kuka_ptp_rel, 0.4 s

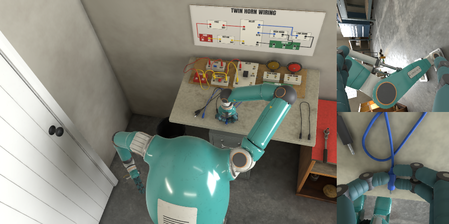R joints 149 61 -115 126 -70 60 -19, 399 -104 862, -1 1 -100, 19 -98 -1, 5, tips 0 -13 129, 12 9 130, -12 9 130. L joints 46 56 -112 53 -20 70 -1, 23 370 455, -68 -63 -38, 24 29 -93, 126, tips 0 75 145, 12 -74 147, -12 -74 147. Torso joints 362. Base. Camera -509 -291 2340, 50 29 -82, 29 -94 -16

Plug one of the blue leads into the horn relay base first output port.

R: PTP_REL {A1 1.14, A2 0.95, A3 1.18, A4 -0.33, A5 1.95, A6 1.86, A7 -1.07}
R: GRIP(0.0)
L: PTP_REL {A1 -0.02, A2 -0.04, A3 0.00, A4 -0.07, A5 0.01, A6 0.03, A7 -0.01}
